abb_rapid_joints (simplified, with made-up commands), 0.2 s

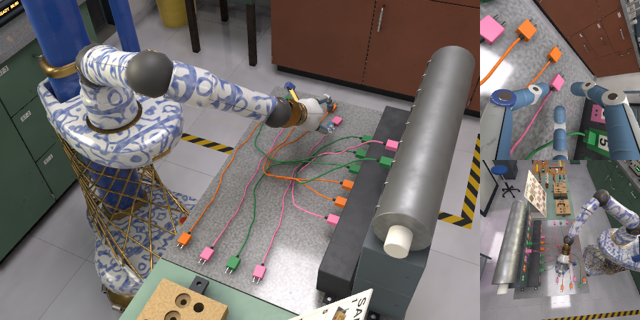R joints 5 62 52 99 29 17 -43, 455 449 858, -7 81 -59, 84 36 40, 35, tips 0 -26 146, 22 13 146, -22 13 147. Torso joints 493. Base. Camera 1103 -331 1754, -55 40 -73, 64 77 -6
MoveAbsJ [5.3,62.0,51.8,99.3,28.6,16.7,-42.5], v10, fine, tool0;
g_MoveTo 35.1;
Set_thumb [0.0,-25.6,146.5];
Set_index [22.3,12.6,146.2];
Set_middle [-22.2,12.5,146.6];
Set_torso [493.0];
Set_base [0.0,0.0,0.0];

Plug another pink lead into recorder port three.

MoveAbsJ [1.8,65.0,50.1,93.2,26.9,21.5,-42.9], v150, fine, tool0;
Set_thumb [0.0,-25.9,146.5];
Set_index [22.4,12.6,146.2];
Set_middle [-21.7,12.4,146.2];
Set_base [0.2,0.1,0.0];
